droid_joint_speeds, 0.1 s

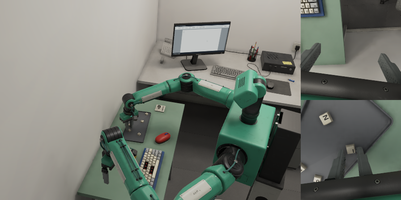R joints 88 16 -101 62 -86 78 -106, 729 -91 35, -1 0 -100, 47 88 0, 22. L joints 112 71 -94 105 101 -104 35, 520 430 273, 0 0 -100, 0 100 0, 110. Torso joints 579. Base. Camera 34 1175 1317, 32 -74 -59, -90 -43 4

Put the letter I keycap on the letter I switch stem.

[-0.05, -0.01, -0.02, -0.01, -0.03, -0.05, 0.01, 0.80, 0.00, 0.00, 0.00, 0.00, 0.00, 0.00, 0.00, 0.00, 0.000, 0.000, 0.000, 0.00]
